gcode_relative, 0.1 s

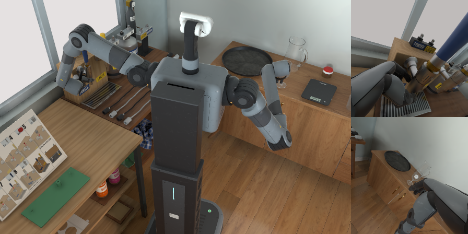R 512 -324 212, 0 0 -100, 100 0 0, 96, tips 17 -13 122, 29 106 123, 6 107 125, -18 107 121. L 298 657 185, 82 -29 -50, -25 -96 16, 11, tips 17 -26 124, 25 -63 125, 6 -44 74, -13 -40 66. Base. Camera -1064 -321 1395, 69 24 -68, 32 -95 -1

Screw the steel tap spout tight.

T2 G91 G1 X0.0 Y0.0 Z0.0 A0.0 B0.0 C0.2 S0.0
T2 M100 (thumb) 0.7 -3.0 -1.2
T2 M100 (index) 0.0 3.3 -1.6
